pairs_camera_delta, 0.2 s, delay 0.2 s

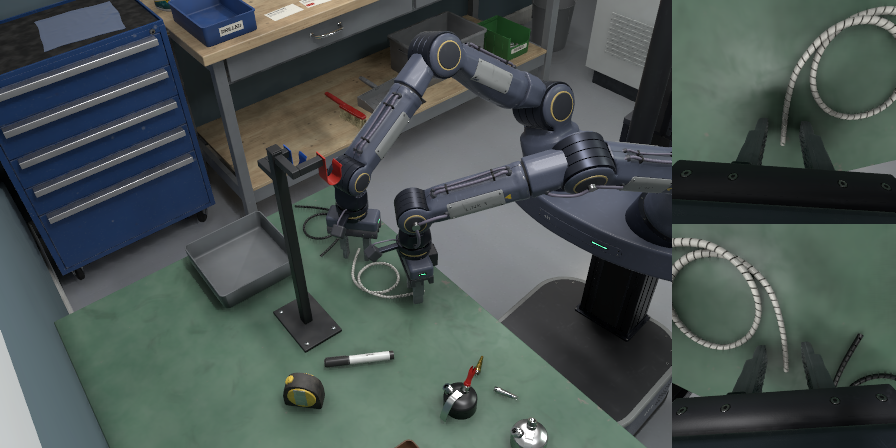R 47 66 1471, 9 74 67, -96 -11 25, 38. L 167 140 1372, 10 74 67, -20 -64 74, 35. Camera 1897, -9 -74 -67

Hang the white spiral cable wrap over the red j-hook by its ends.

R: position x=+1 y=+0 z=+1 grip=-38 | L: position x=+0 y=+1 z=+0 rotation rx=+0.0 ry=+0.1 rz=+0.0 grip=-35
